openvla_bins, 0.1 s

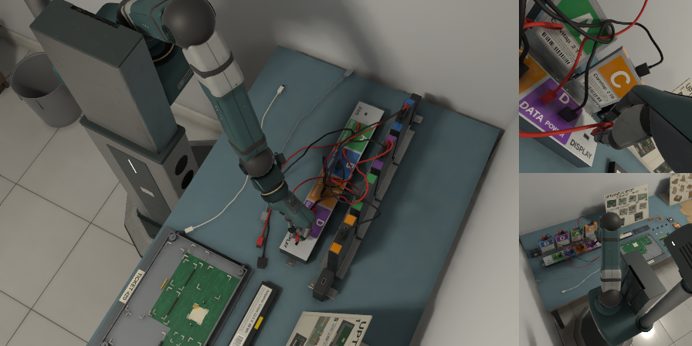R 93 150 1437, 1 67 75, 80 44 -40, 0, tips 12 38 125, 16 56 126, 7 45 63. Base. Camera 1431, -7 -44 -89

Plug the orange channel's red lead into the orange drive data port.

128 128 129 128 128 128 0 128 128 128 128 128 128 128 128 128 128 128 128
